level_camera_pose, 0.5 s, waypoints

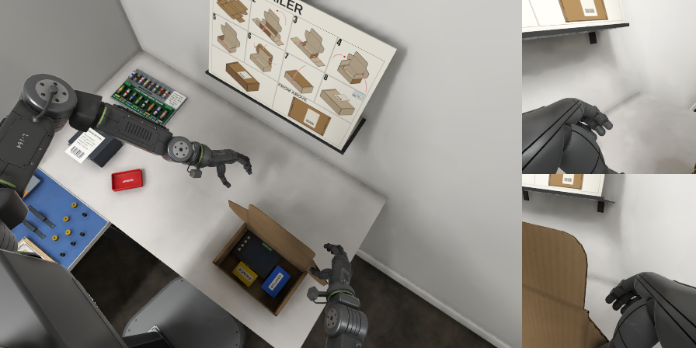R 157 919 126, -40 83 39, 60 -8 80, 58, tips 13 4 104, 18 75 105, 3 74 105, -10 75 103, -23 74 92. L -65 919 355, 38 82 -42, -82 9 -57, 58, tips 12 -4 104, 18 -74 106, 3 -75 105, -11 -75 102, -23 -76 91. Base. Camera 1112, 0 93 37, 100 0 0
R539730282460583539560492580058t500500500i500500500m500500500r500500500l500500500 L484730339538582458418509443058t500500500i500500500m500500500r500500500l500500500 B500500500

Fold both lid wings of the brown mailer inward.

R538726278453578542561494579043t500501500i500485500m500486500r500488500l499490499 L479728335545577455423508437033t500486500i500512500m500514500r500514500l500515500
